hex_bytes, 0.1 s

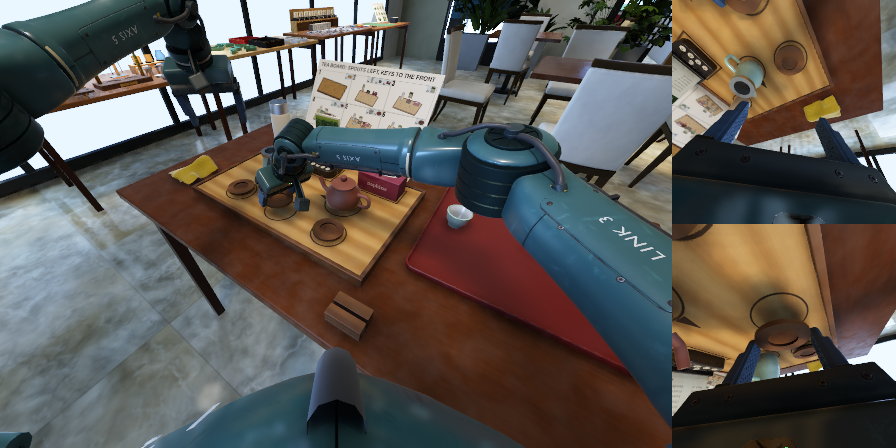R -142 360 491, -36 83 42, -76 0 -65, 70. L -262 204 571, -6 94 34, -98 0 -18, 94. Base. Head 0 43. Camera 1178, 0 68 73, 100 0 0

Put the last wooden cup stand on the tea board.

8317FB84F80080080073280080080080080080024A800800800800800
